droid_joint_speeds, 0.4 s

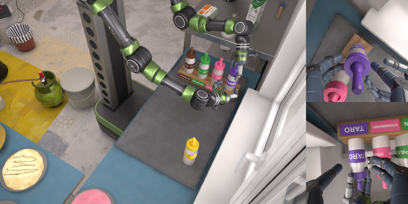R joints -4 30 52 77 -48 170, 691 32 127, -7 94 -34, -100 -7 0, 64, tips 0 -41 145, 12 40 147, -12 40 147. L joints -5 32 80 29 -84 135, 685 112 166, 0 0 -100, 59 -81 0, 60, tips 0 40 145, 12 -38 147, -12 -38 147. Torso joints 634. Base. Camera 892 -894 1137, -36 49 -79, 81 59 -1

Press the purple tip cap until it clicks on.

[0.00, 0.00, 0.00, 0.00, 0.00, 0.00, 0.49, 0.000, 0.000, 0.000, 0.000, 0.000, 0.000, 0.000, 0.000, 0.000, 0.00, -0.05, -0.16, 0.02, 0.18, -0.11, 0.49, 0.000, 0.000, 0.000, 0.000, 0.000, 0.000, 0.000, 0.000, 0.000, 0.000, 0.000, 0.000, 0.000]
